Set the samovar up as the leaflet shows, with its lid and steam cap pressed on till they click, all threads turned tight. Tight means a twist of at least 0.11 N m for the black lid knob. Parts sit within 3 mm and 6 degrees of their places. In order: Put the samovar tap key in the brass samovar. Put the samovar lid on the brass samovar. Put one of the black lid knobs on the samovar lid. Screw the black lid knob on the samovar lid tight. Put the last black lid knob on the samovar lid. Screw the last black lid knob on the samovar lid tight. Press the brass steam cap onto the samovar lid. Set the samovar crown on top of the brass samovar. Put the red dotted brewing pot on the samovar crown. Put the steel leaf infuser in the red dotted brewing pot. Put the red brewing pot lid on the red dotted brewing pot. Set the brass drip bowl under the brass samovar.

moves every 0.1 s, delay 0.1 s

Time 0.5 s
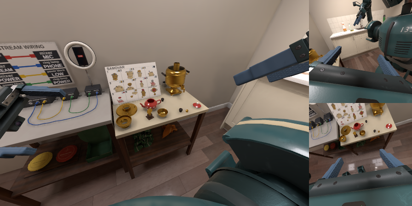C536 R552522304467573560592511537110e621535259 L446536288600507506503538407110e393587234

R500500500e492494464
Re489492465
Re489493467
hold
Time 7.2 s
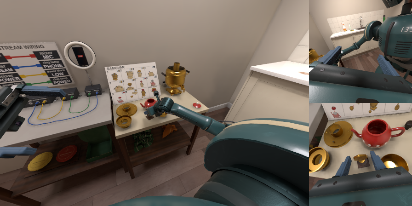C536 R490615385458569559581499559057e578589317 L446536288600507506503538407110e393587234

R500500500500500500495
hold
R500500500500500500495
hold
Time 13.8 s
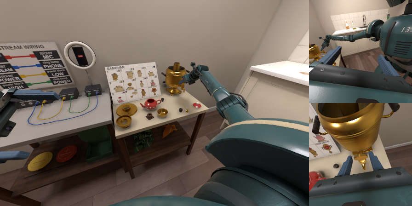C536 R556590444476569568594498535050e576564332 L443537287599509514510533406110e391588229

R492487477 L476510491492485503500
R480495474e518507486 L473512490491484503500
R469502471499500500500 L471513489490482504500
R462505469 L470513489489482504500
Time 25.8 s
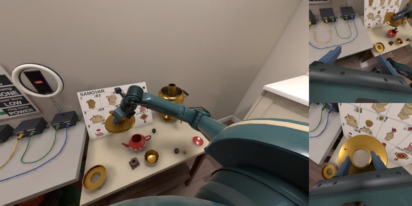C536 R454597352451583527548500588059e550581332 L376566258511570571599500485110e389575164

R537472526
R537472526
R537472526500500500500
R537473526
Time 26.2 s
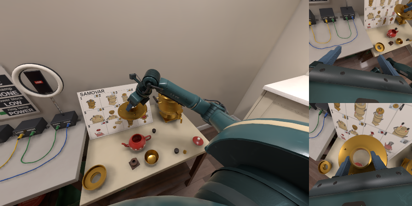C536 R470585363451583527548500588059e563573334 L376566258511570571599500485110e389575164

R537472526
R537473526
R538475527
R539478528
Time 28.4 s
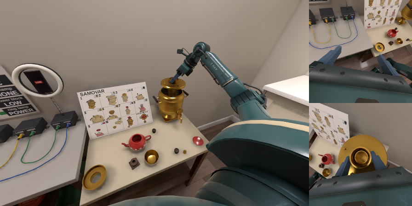C536 R527568404451583527548500588059e585557329 L376566258511570571599500485110e389575164

hold
hold
R498501500
R496502500
R497503500
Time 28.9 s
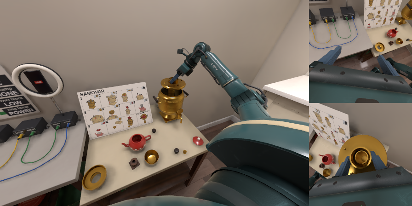C536 R527568404450582527548501587059e585557329 L376566258511570571599500485110e389575164

R499503500
R500503500
R500504500
R500505500
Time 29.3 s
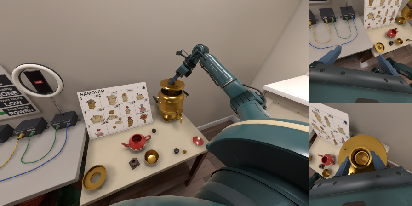C536 R526570404450583527548501588059e585557329 L376566258511570571599500485110e389575164

R500505500
R500504499
R500504499
R500505500
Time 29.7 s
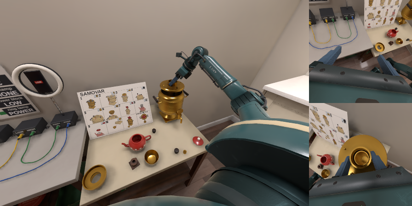C536 R526572404450583527548501588059e585558329 L376566258511570571599500485110e389575164

R500505500
R500505500500501500500
R500504500
R500505500
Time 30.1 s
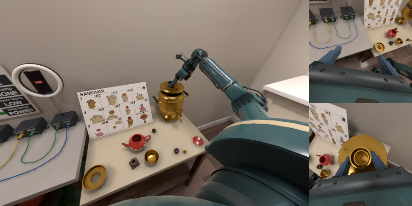C536 R526575404450583527549501587059e586559328 L376566258511570571599500485110e389575164

R500505500
R500505499
R500505499
R500505500
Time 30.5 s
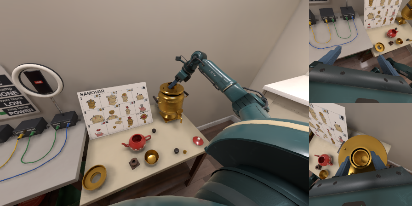C536 R526577404451583527549501587059e587559327 L376566258511570571599500485110e389575164

R500505500
R500505500
R500504500
R500504500
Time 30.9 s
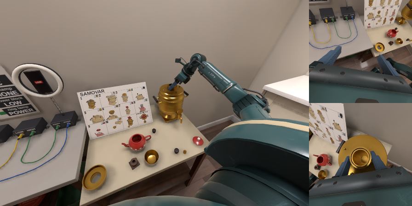C536 R526580404451583527549501587059e587560327 L376566258511570571599500485110e389575164

R500505499
R500504499
R500502500
hold
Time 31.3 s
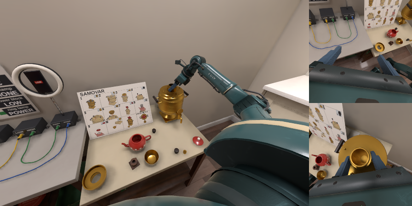C536 R526582404451583527549500587059e588561326 L376566258511570571599500485110e389575164

hold
R499504500
R499508500
R499512500
R500515500
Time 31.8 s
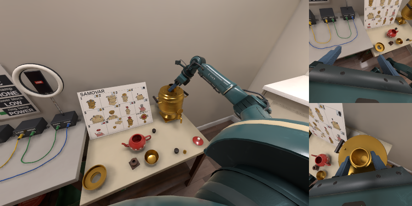C536 R526582404450582528549500587059e588561327 L376566258511570571599500485110e389575164

R500518500
R499519500
hold
R499518500
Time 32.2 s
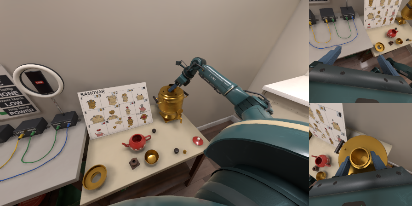C536 R527582405449581529550500587059e589561326 L376566258511570571599500485110e389575165

R499513500
R499507500
R499503499
R499500499
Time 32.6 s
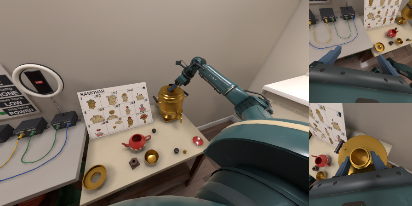C536 R527582404450582529550500587059e589561326 L376566258511570571599500485110e389575164

R499499500
hold
hold
R499499500499499500510
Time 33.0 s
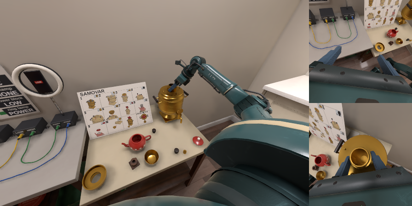C536 R526582404451582528549500587059e588561326 L376565258511570571599500485110e389575164

hold
hold
hold
R501499499
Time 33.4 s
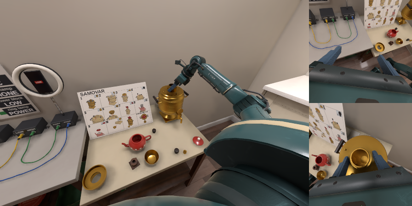C536 R526582404451583527549501587069e588561327 L376566258511570571599500485110e389575164

R505492497
R509484494500500500477
R510480489500501499500
R507481484499501498500e508495495
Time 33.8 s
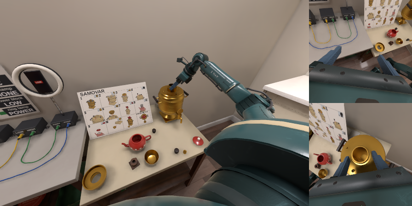C536 R529577402451583527549501587061e589559326 L376566258511570571599500485110e389575164

R500488480498502498500e508495495
R493497476497503497500
R490501473497503496500
R489503471496504496500
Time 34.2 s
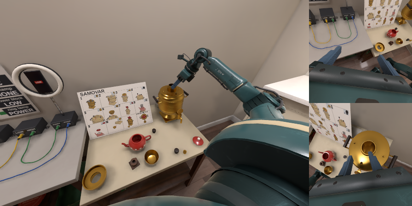C536 R528573393455585527552501585046e593556323 L376566258511570571599500485110e389575164

R486504467495505496500
R482508462494506495500
R478518461493508493500
R476529465492509491500
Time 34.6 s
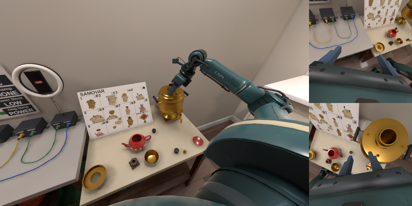C536 R521576378463590524559503580046e596555322 L376566258511570571599500485110e389575164

R476540476491510491500
R478546485491510491500
R479549491491509491500
R480550494492509491500
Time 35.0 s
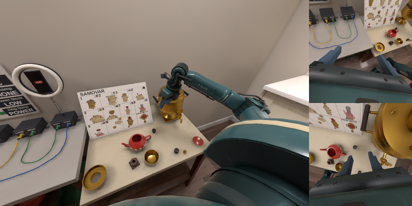C536 R511593368479596516571503570046e588562326 L376566258511570571599500485110e389575164

R480550495492510492500
R480550494492510492500
R480549494492509492500
R481546495493509492500
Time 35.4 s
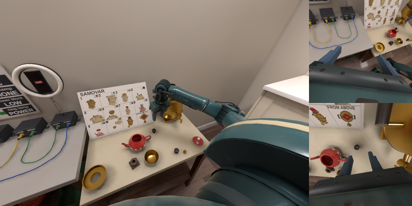C536 R503615366493600506581502559046e574573330 L376566258511570571599500485110e389575164

R486540496495507494500
R491532498497504497500
R496522499
R499513500
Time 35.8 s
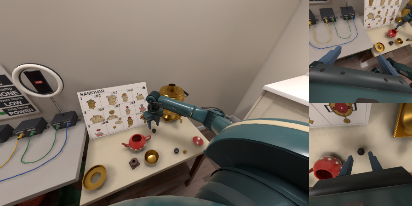C536 R497631364501600500585499552046e564580330 L376566258511570571599500485110e389575164

R500507500
R500504500
R500502500
hold
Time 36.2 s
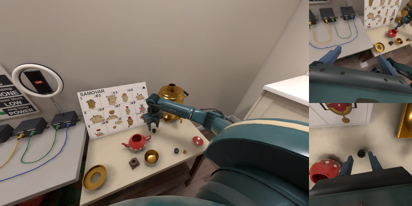C536 R497634364501600500585499552046e563582329 L376566258511570571599500485110e389575164

hold
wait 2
R502504499
R503509499
R502512499
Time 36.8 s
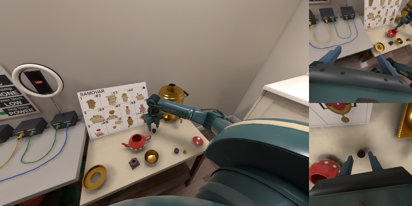C536 R498635364501600500585499552046e564582329 L376566258511570571599500485110e389575164

R501512500
R500510500
R500507500
hold
